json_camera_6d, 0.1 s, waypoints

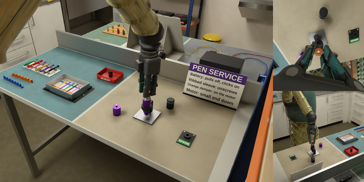R 42 -5 886, -2 83 56, 40 52 -75, 24. Base. Camera 632, 1 -83 -56
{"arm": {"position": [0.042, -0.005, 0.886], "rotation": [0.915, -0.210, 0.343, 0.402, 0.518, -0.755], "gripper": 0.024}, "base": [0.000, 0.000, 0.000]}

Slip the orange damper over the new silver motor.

{"arm": {"position": [0.042, -0.005, 0.886], "rotation": [0.918, -0.200, 0.341, 0.395, 0.515, -0.761], "gripper": 0.050}, "base": [0.000, 0.000, 0.001]}
